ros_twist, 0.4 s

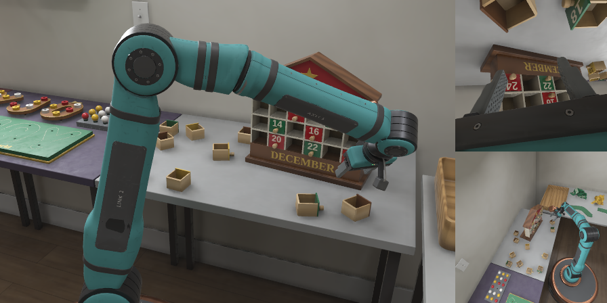R 549 -418 124, 46 48 -75, -72 69 -1, 70. Base. Camera -515 -685 671, 77 47 -43, 52 -85 1

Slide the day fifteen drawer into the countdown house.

twist: {linear: {x: -0.045, y: -0.097, z: -0.076}, angular: {x: -0.09, y: 0.06, z: 0.45}}
gripper: {position: 0.070}
cmd_vel: {linear: {x: 0.000, y: 0.000}, angular: {z: 0.000}}
